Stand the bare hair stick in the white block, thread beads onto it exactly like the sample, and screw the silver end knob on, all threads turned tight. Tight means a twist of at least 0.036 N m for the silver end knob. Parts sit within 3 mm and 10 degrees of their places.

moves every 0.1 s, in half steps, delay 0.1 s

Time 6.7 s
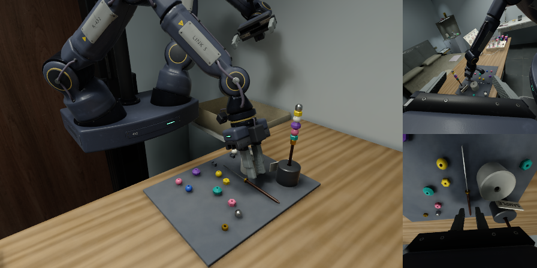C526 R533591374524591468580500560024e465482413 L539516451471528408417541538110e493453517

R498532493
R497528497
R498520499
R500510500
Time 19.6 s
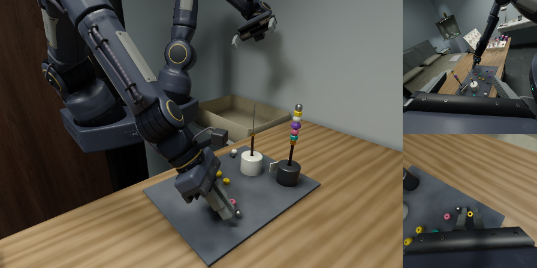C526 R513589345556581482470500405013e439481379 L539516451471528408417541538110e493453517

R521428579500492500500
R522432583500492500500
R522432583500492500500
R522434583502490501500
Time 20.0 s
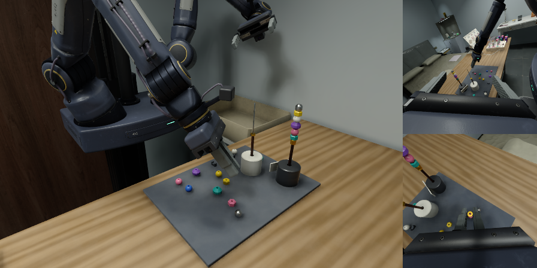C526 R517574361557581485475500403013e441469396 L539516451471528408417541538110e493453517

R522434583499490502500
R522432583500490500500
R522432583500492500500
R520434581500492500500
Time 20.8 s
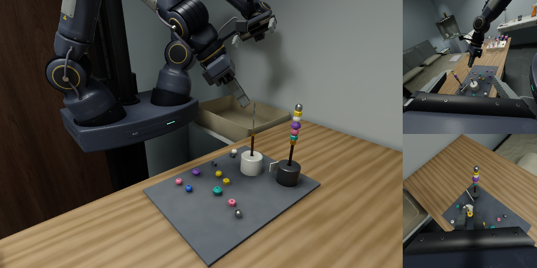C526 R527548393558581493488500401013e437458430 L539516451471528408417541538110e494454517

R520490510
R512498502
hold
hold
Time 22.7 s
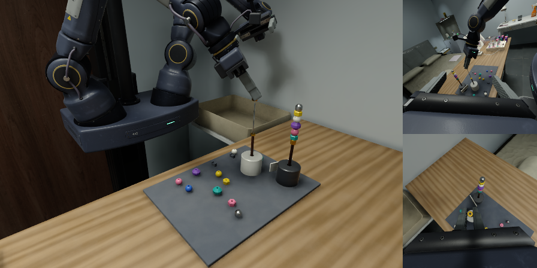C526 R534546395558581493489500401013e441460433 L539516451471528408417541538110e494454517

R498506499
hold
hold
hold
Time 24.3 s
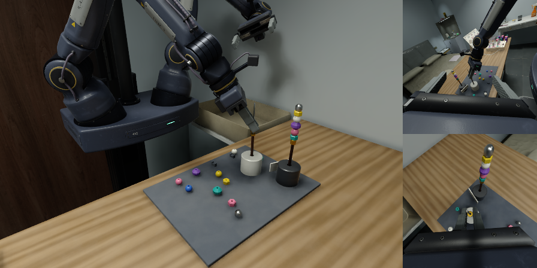C526 R535567394557582493489500401021e449465423 L539516451471528408417541538110e493453517

hold
hold
hold
R478496502 L498508493504496501460
R457496501 L499522485507490505460
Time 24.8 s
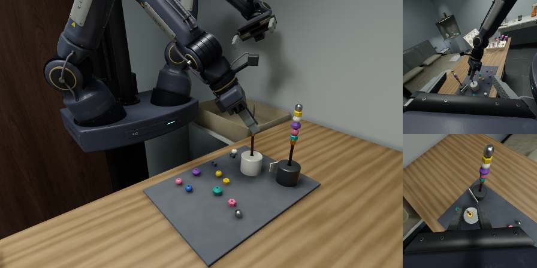C526 R535567394557582493489500401034e449465423 L539516451471528408417541538110e493454517

R433496489501498498500 L499538474510482508460
R418500473 L501552464515476510500
R416504446499498497500 L501560458519474512500
R423510427500496496500 L503562458519472512500
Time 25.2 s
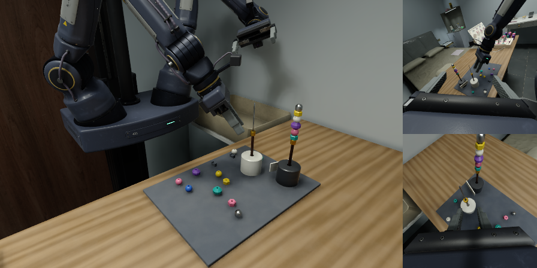C526 R522567392558581494489500401034e439461415 L540524445480533408411534531110e494454517

R425514416500494496500 L505564459519470512500
R426514414500494496500 L502562460519470512460
R426514414 L502564460521470512460
R427514416501496496500 L504562461521470512463
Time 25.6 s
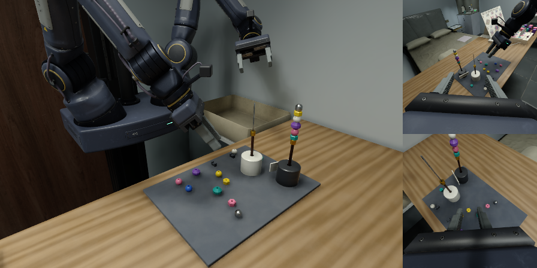C526 R507570376561579495493499400034e424462395 L541537436496545411404522516067e497454517

R429514417500496496500e438522444 L504562463519470512500
R428514414500496496500e441524452 L504564463519470512500
R432512420499496497500e453522465 L504560463517472511500
R436512426501496498500e466520472 L503556465517474511500
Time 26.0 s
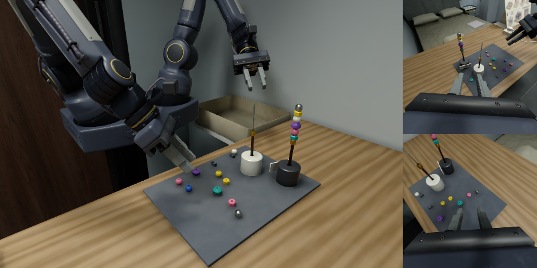C526 R492573358563578497496500400034e410467383 L542551428509557419401512497030e506456514

R451508445501496498500e476516478 L501554468517476511500
R466506461e487512484 L500552472515476510500e537508437
R481504478e493508491 L500552472515476510500e520502415
R487502489e498504495 L501556468517474511500e507502391
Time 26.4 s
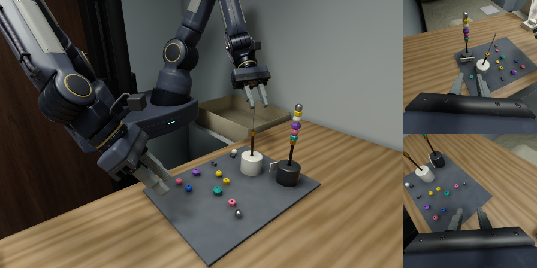C526 R481575346564577499498500400034e404470379 L542563421518568429402505480030e517459504

R495500496501500498500e501502498 L503560465519472512500e491504374
L503560465519472512500e473508365
L503558465517472511500
L501554468518472509500
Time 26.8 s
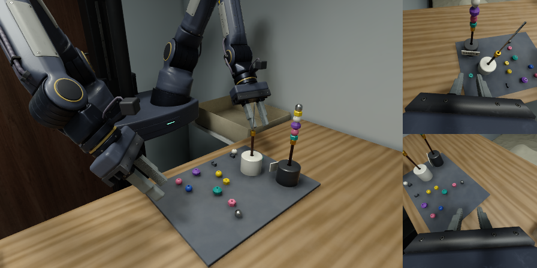C526 R480575344565576499499500400034e404470378 L543576413524578443407501463030e516460479

L500550477514476508500
L499540485507486505500
L500530496e495520457
L500514500502500501500e498510478
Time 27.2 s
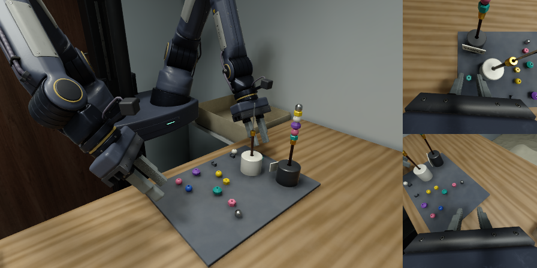C526 R480575344565576499499500400034e404470378 L543587408527585455414500448030e509465459

hold
L499498502
hold
hold
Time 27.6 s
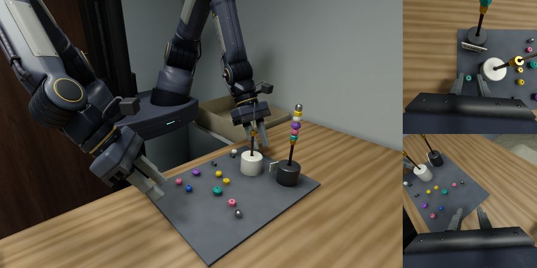C526 R480575344565576499499500400034e404470378 L543589407527585456414500448030e509466457

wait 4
R500498504 L499498502
hold
R501498503
hold
hold
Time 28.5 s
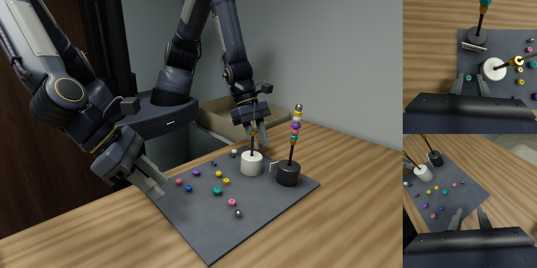C526 R480575344565576499499500400034e404470378 L543589407527585456414500448030e509466457

L502512501
L505524498e503520471
L506532496498500499500e501528460
L504532495e499528459
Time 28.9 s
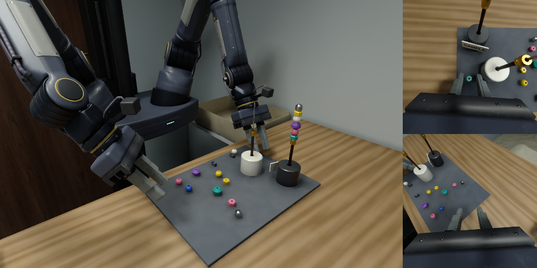C526 R480575344565576499499500400034e404470378 L544592407527585455414500448030e509468454

L503528499e498526465
L501522503e497520473
L499512502e498512484
Le498504493
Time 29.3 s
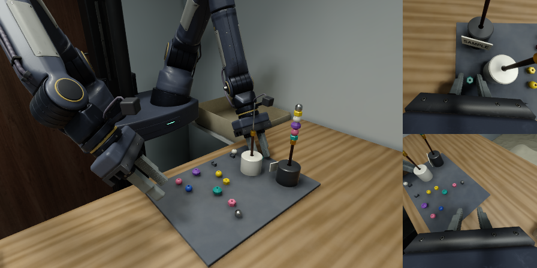C526 R480575344565576499499500400034e404470378 L544598406527585455414500448030e509473446

hold
L499498502500498500482
hold
hold
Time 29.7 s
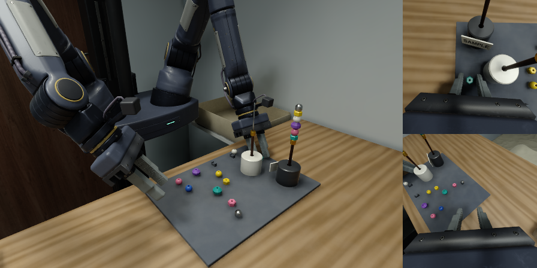C526 R480575344565576499499500400034e404470378 L544598406528585455415500448030e508473446

hold
hold
hold
L499498502500502500495
hold
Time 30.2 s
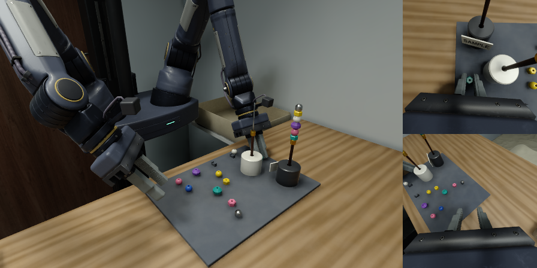C526 R480575344565576499499500400034e404470378 L544598406528585455415500448015e508473446

hold
hold
L499484502
L499462502e486474525
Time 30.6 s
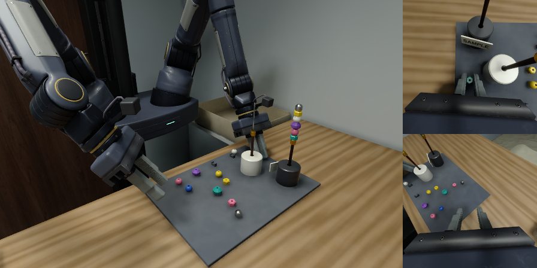C526 R480575344565576499499500400034e404470378 L544598406527585455414500448015e508473446

L496434500e480454552
L490412498500504500500e489442584
L487400495500506500500
L483398494500508500500
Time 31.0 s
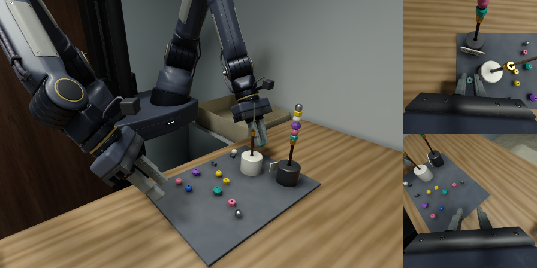C526 R480575344565576499499501400034e404470378 L543583406527585455414500450015e506464457

L475398488499512502500
L469402486499518502500
L463402484500520500500
L460404482500520500500
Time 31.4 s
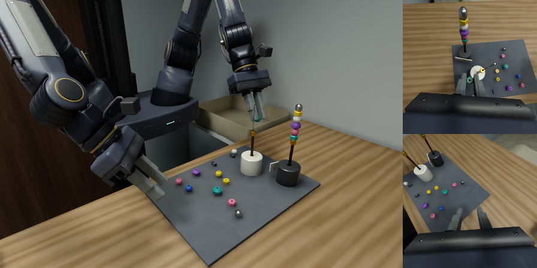C526 R480575344565576499499500400034e404470378 L538562403522585452409500459015e510457482

L464422482499518502500
L475442482499514502500
L491470479
L500486478500502500500
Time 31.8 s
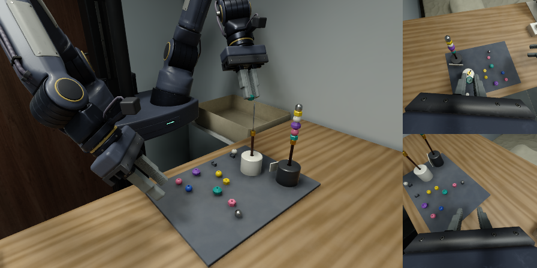C526 R480575344565576499499500400034e404470378 L531547399516585450405499469015e510455494

hold
L501498498
hold
hold
hold
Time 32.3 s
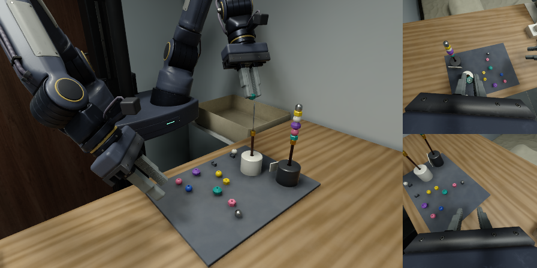C526 R480575344565576499499500400034e404470378 L532546397516585450405499469015e511456492

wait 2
L500500500
L501500496
L503500493
L504500491
L504500491
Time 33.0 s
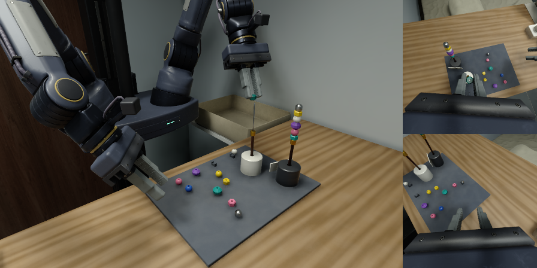C526 R480575344565576499499500400034e404470378 L532546396516585450405499469015e511456491

L503500493
L502502494
L501504496
L500508500
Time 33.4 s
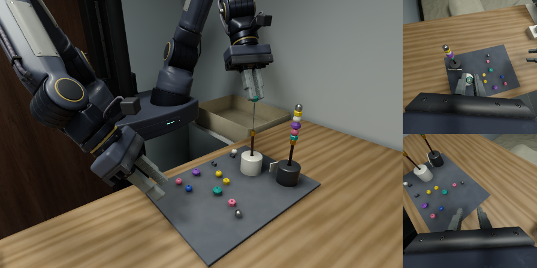C526 R480575344565576499499500400034e404470378 L533547394516585450405499469015e512456489

L499510502
hold
L499502502
hold
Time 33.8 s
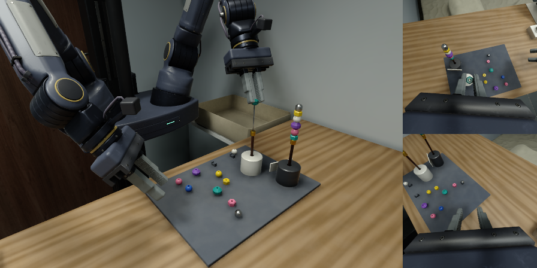C526 R480575344565576499499500400034e404470378 L533549393516585450405499469015e512457488

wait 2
L499510502
L499524502
L500540500
L500548500
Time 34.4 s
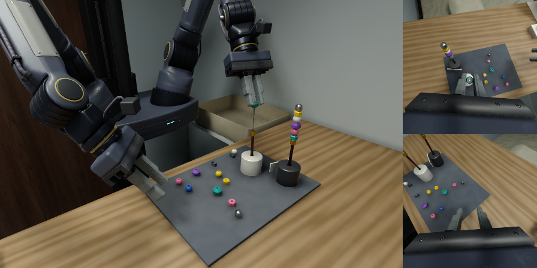C526 R480575344565576499499500400034e404470378 L533552393516585450405499469015e513457485

L500552500
L501552503
L502544501
L499530502500500500518
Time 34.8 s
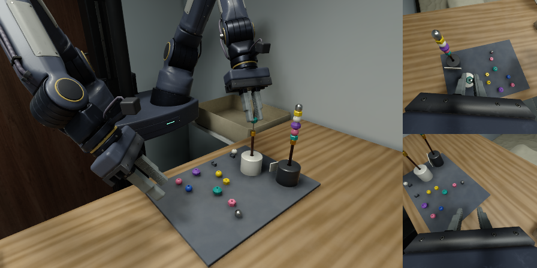C526 R480575344565576499499500400034e404470378 L533562393515585450405499469015e514459479

L499516502
hold
hold
hold
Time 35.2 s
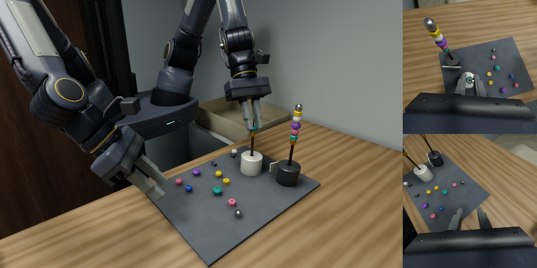C526 R480575344565576499499500400034e404470378 L534567393515585450405499469022e514460476

hold
hold
hold
L495498518
L487496534500500500497
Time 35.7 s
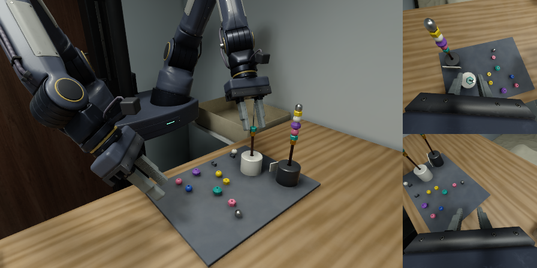C526 R480575344565576499499500400034e404470378 L534566393515585450405499469033e514460476

L469494542498502499500
L449494538
L426496508500506500500
L411500474500508500500
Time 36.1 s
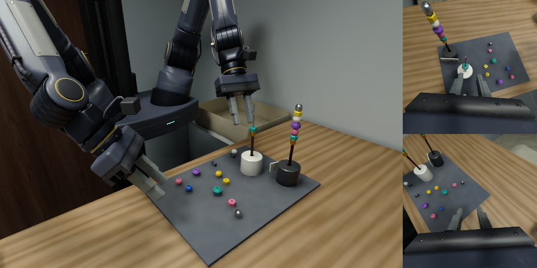C526 R480575344565576499499500400034e404470378 L526566400515585449404499471030e509457481

L408510456500508500500
L408520454501508498500
L412532456501508498500
L417542460498508499500
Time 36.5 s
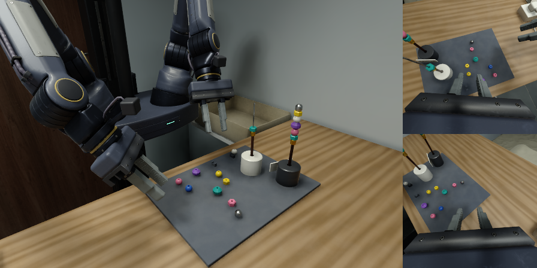C526 R480575344565576499499500400034e404470378 L504570390512585449403500477030e491456466

L421554461497506501500
L426560463498506499500
L435556469498506499500
L444550474498506499500
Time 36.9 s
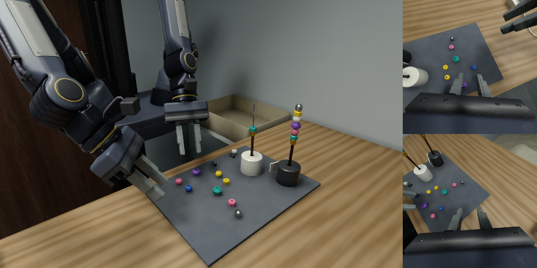C526 R480575344565576499499500400034e404470378 L490580383510584447402501481030e475462454

L463542484
L483532494
L496518500
hold
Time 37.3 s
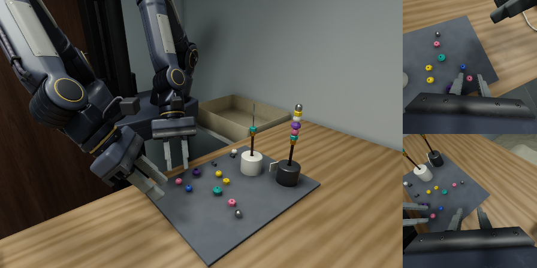C526 R480575344565576499499500400034e404470378 L484589380509584447401500483030e462470445

hold
hold
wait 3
L501510498
L502524494
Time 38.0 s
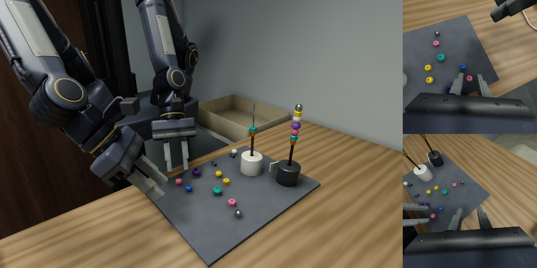C526 R480575344565576499499500400034e404470378 L484589380509584447401500483030e462471445

L502532494
L501530496
L500526500
L500520500
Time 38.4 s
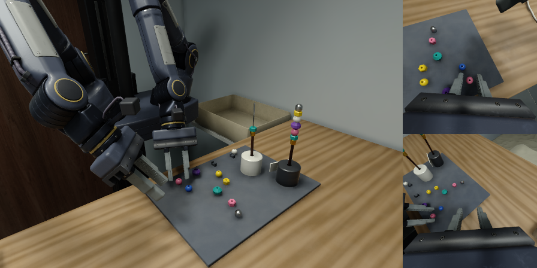C526 R480575344565576499499500400034e404470378 L484596378509584447401500483030e458477439

L499510502
hold
hold
L501500503500500500482
hold
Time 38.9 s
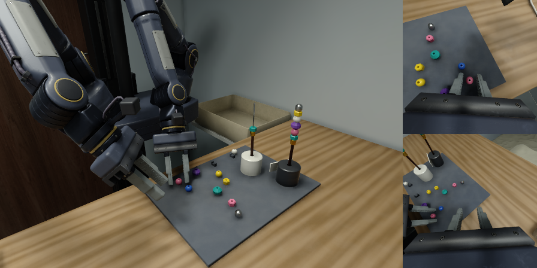C526 R480575344565576499499500400034e404470378 L484598378509584447401500483030e457479438

hold
hold
hold
hold
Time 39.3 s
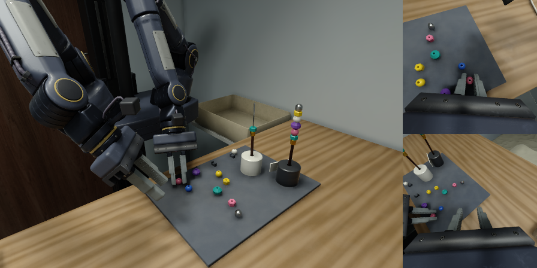C526 R480575344565576499499500400034e404470378 L484598378509584447401500483016e457479438

hold
L499498502499500502495
hold
hold
L501482503
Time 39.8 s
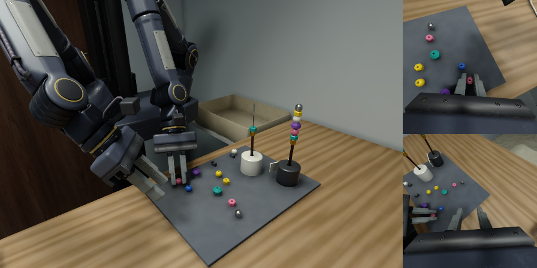C526 R480575344565576499499500400034e404470378 L484598378509584447401500483016e458479438

L505464504
L517440511
L531424519500498500500
L546416524500496500500
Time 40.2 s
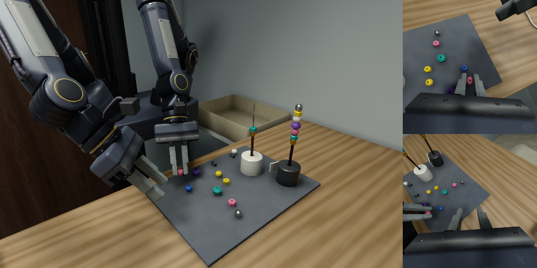C526 R480575344565576499499501400034e404470378 L486589379509584447401500483016e463472442

L554416527500494500500
L559418531503494499500
L561418532503494499500
L563422531500496500500
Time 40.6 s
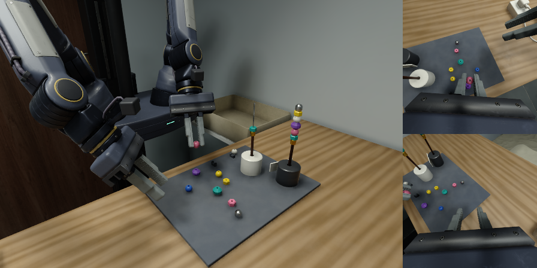C526 R480575344565576499499500400034e404470378 L498571384511585448402500479016e483459458

L566426534500496500500
L572432536500494500500
L577438538500492500500
L580448542500492500500
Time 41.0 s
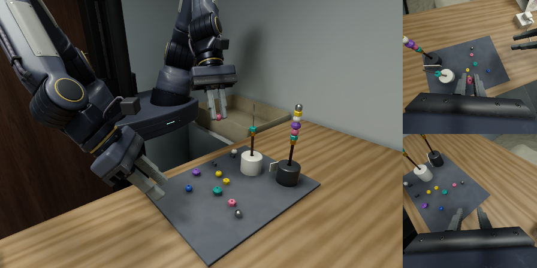C526 R480575344565576499499500400034e404470378 L512556391513584448403500476016e503455479

L581454540500492500500
L568464530500494500500
L553472518500496500500
L533482502
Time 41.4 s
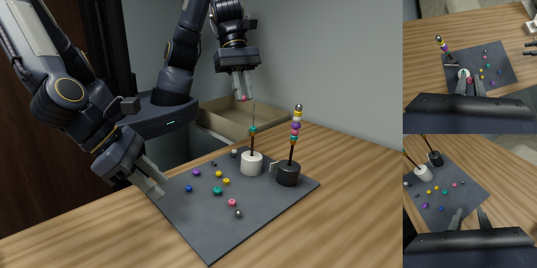C526 R480575344565576499499500400034e404470378 L528548398516585449404500471016e510455493

L517492489
L506498490
L501500496
hold
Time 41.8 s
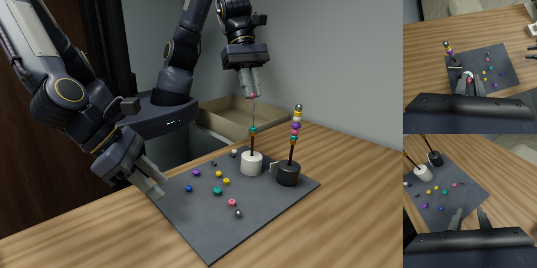C526 R480575344565576499499500400034e404470378 L532546397516585449404500470016e511456493

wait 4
L500498500
L501498496
L503500493e497500486
L504500491
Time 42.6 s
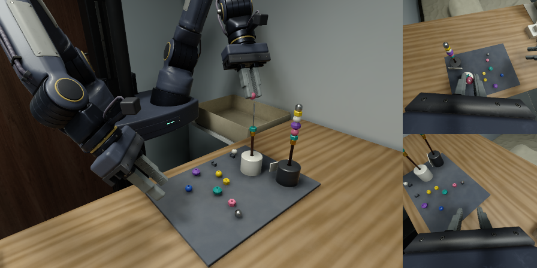C526 R480575344565576499499500400034e404470378 L532546396516585449405500470016e511456492

L502500490
L503500493
L503502493
L501504496
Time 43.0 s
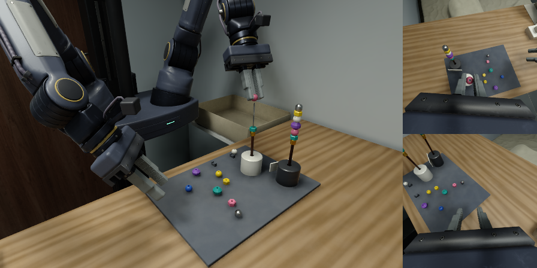C526 R480575344565576499499500400034e404470378 L533546394516585449405500470016e511456490

L501508498
L499510502e510506495
L499508502e511506498
hold
